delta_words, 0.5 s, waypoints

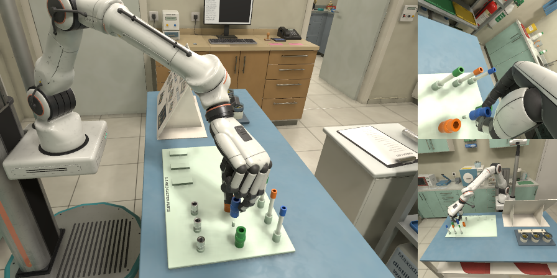R 81 450 467, -15 96 -22, 76 -3 -65, 5, tips 22 47 176, 22 84 178, 10 62 92, -14 58 81, -31 58 73. Base. Camera 541, 2 52 86, 100 -4 0

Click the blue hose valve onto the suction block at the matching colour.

R right 2 up 6 away 4 close 5t501512496i502488496m500502497r500502498l500501499 B500500500
